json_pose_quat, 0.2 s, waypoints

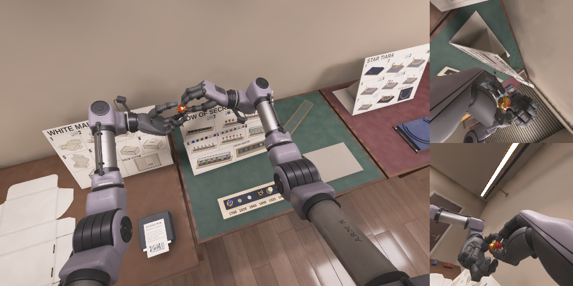R 660 -58 377, 7 93 -36, 22 34 92, 13, tips 15 32 125, 22 61 126, 5 58 125, -12 42 60, -27 39 54. L 659 -30 368, -3 -92 38, 0 38 92, 45, tips 15 -17 124, 23 -77 125, 5 -77 125, -11 -40 66, -27 -38 59. Base. Head -17 60. Camera 223 -20 877, 47 -15 -87, -30 -96 0
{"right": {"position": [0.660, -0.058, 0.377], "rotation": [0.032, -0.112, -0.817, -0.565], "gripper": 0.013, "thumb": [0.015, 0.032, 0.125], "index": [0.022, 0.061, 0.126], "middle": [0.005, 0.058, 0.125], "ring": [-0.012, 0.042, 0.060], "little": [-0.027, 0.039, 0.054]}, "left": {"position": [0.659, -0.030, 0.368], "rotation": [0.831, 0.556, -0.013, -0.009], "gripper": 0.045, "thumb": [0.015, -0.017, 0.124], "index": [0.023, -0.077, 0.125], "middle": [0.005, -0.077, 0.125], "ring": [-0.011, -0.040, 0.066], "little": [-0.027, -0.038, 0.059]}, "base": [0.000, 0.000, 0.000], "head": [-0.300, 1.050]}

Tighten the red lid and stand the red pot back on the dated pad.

{"right": {"position": [0.659, -0.058, 0.377], "gripper": 0.000, "thumb": [0.016, 0.038, 0.124], "index": [0.022, 0.056, 0.124], "middle": [0.005, 0.057, 0.124], "ring": [-0.012, 0.041, 0.060], "little": [-0.028, 0.039, 0.054]}, "left": {"position": [0.659, -0.029, 0.368], "gripper": 0.047, "thumb": [0.015, -0.015, 0.124], "index": [0.024, -0.077, 0.125], "ring": [-0.011, -0.040, 0.065]}}
